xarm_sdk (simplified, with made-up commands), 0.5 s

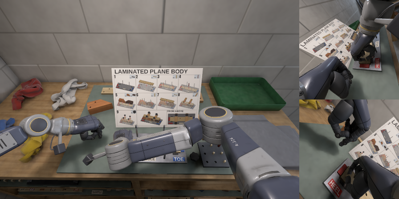R 400 117 45, 7 -8 -99, 96 26 4, 0, tips 19 35 106, 20 53 108, 7 45 62, -10 43 56, -22 42 51. L 423 218 94, 6 -16 -99, -60 78 -16, 0, tips 21 -44 80, 17 -47 124, 6 -43 74, -10 -41 66, -22 -39 60. Base. Head 0 46. Camera 114 2 646, 69 0 -72, 0 -100 0
right.set_servo_cartesian([400.2, 116.6, 44.9, 177.6, 5.5, 105.1])
right.set_gripper_position(0)
right.move_thumb(18.9, 35.0, 106.5)
right.move_index(19.7, 52.8, 108.2)
right.move_middle(6.6, 44.9, 62.5)
right.move_ring(-9.9, 43.2, 56.1)
right.move_little(-22.1, 42.0, 50.8)
left.set_servo_cartesian([423.4, 218.1, 94.2, -170.6, -3.1, -142.9])
left.set_gripper_position(0)
left.move_thumb(21.1, -44.0, 80.4)
left.move_index(17.3, -47.3, 124.3)
left.move_middle(6.5, -43.4, 74.2)
left.move_ring(-9.7, -40.5, 65.9)
left.move_little(-21.8, -38.8, 60.0)
base.move(0.0, 0.0, 0.0)
head.move(-0.1, 46.0)

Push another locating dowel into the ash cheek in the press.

right.set_servo_cartesian([400.1, 116.6, 38.6, 177.6, 5.5, 105.1])
right.move_thumb(20.5, 46.4, 101.2)
right.move_index(21.0, 41.5, 101.0)
right.move_ring(-10.1, 42.6, 55.9)
right.move_little(-21.8, 42.1, 50.8)
left.set_servo_cartesian([423.4, 218.1, 94.1, -170.7, -3.0, -142.9])
left.move_thumb(21.5, -44.8, 80.6)
left.move_index(16.6, -48.1, 124.6)
left.move_middle(6.6, -43.5, 74.7)
left.move_ring(-9.7, -40.1, 66.0)
left.move_little(-21.7, -38.8, 60.0)
base.move(-0.1, 0.2, 0.0)
